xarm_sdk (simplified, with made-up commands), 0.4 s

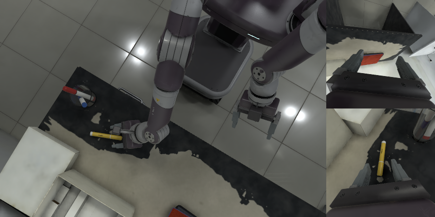R 663 -164 39, 43 -56 -71, -80 -60 -1, 59. L 408 206 225, 51 39 -77, -16 92 35, 94. Camera 559 -17 1004, -8 -5 -100, -52 86 0
right.set_servo_cartesian([662.8, -164.1, 39.3, -179.4, -45.1, -53.3])
right.set_gripper_position(538)
left.set_servo_cartesian([407.7, 206.1, 224.9, 155.3, 32.1, 176.3])
left.set_gripper_position(850)

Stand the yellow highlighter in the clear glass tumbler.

right.set_servo_cartesian([653.6, -171.5, 33.6, -179.0, -45.1, -53.6])
right.set_gripper_position(290)
left.set_servo_cartesian([407.4, 206.2, 225.0, 155.3, 32.1, 176.3])
